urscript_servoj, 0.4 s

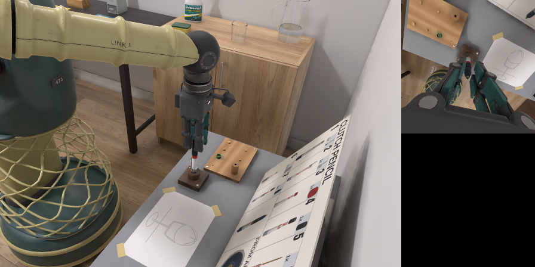R joints 128 31 53 98 -59 -74 -132, 761 -121 146, 0 0 -100, 6 -100 0, 20. Torso joints 457. Base. Camera 997 -677 642, -29 73 -62, 91 40 4
servoj([2.2405, 0.5421, 0.9312, 1.7029, -1.0234, -1.2848, -2.3115])
rq_move(209)
set_torso([0.457])
set_base([0.000, 0.000, 0.0000])

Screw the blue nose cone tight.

servoj([2.2417, 0.5417, 0.9307, 1.7050, -1.0239, -1.2838, -2.3165])
rq_move(255)
